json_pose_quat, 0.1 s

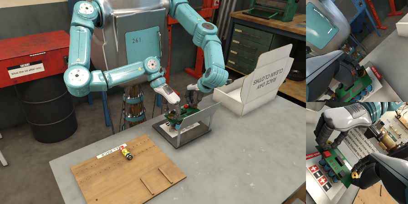R 427 -85 976, 1 1 -100, 99 16 1, 16, tips 10 31 124, 26 60 126, 7 63 125. L 433 45 976, -1 -1 -100, 100 -6 -1, 0, tips 4 -45 118, 23 -63 124, 6 -55 122. Base. Camera 994 -622 1557, -66 51 -55, 61 79 0
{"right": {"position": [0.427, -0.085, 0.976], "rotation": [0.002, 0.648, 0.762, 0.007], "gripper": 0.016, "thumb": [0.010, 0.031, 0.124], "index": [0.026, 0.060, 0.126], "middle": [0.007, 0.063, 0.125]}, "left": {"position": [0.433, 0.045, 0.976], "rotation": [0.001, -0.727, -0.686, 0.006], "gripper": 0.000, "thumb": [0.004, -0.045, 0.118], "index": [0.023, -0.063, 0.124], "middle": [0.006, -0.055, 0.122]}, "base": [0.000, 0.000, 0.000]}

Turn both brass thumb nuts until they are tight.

{"right": {"position": [0.428, -0.086, 0.976], "rotation": [0.003, 0.653, 0.757, 0.003], "gripper": 0.001, "thumb": [0.024, 0.055, 0.114], "index": [0.022, 0.047, 0.120], "middle": [0.006, 0.053, 0.121]}, "left": {"position": [0.436, 0.051, 0.975], "rotation": [0.003, -0.726, -0.688, 0.000], "thumb": [0.016, -0.060, 0.113], "index": [0.021, -0.049, 0.121], "middle": [0.005, -0.047, 0.119]}}
